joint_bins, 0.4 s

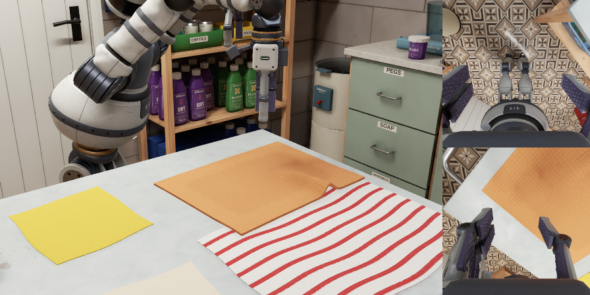R joints 160 -17 -48 76 37 -84 -39, 462 -317 108, 0 -4 -100, 3 -100 3, 66. L joints 157 7 85 75 -45 -103 71, 344 -8 196, 0 0 -100, 0 -100 0, 120. Torso joints 388. Camera 543 -1384 451, -15 91 -38, 99 16 -1

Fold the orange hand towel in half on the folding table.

110 119 147 130 135 150 143 140 127 128 127 129 128 129 128 255 129
